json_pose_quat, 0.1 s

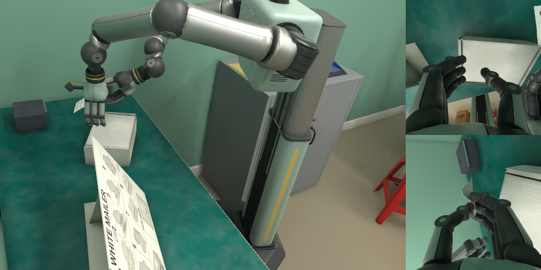R 637 -83 988, 85 2 -52, -52 -1 -85, 0, tips 0 -7 144, 23 2 145, 0 7 148, -23 1 145. L 631 57 975, 0 2 -100, -11 -99 -2, 28, tips 0 23 145, 23 -22 147, 0 -22 146, -23 -22 146. Base. Camera 498 1056 1622, -19 -80 -57, -98 15 12
{"right": {"position": [0.637, -0.083, 0.988], "rotation": [0.351, -0.622, 0.610, -0.342], "gripper": 0.000, "thumb": [0.000, -0.007, 0.144], "index": [0.023, 0.002, 0.145], "middle": [0.000, 0.007, 0.148], "ring": [-0.023, 0.001, 0.145]}, "left": {"position": [0.631, 0.057, 0.975], "rotation": [0.010, -0.998, 0.055, 0.001], "gripper": 0.028, "thumb": [0.000, 0.023, 0.145], "index": [0.023, -0.022, 0.147], "middle": [0.000, -0.022, 0.146], "ring": [-0.023, -0.022, 0.146]}, "base": [0.000, 0.000, 0.000]}

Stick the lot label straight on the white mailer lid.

{"right": {"position": [0.591, -0.055, 0.979], "rotation": [0.329, -0.611, 0.633, -0.343], "thumb": [0.000, -0.003, 0.143], "middle": [0.000, -0.003, 0.144]}, "left": {"thumb": [0.000, 0.024, 0.145], "ring": [-0.023, -0.021, 0.147]}}
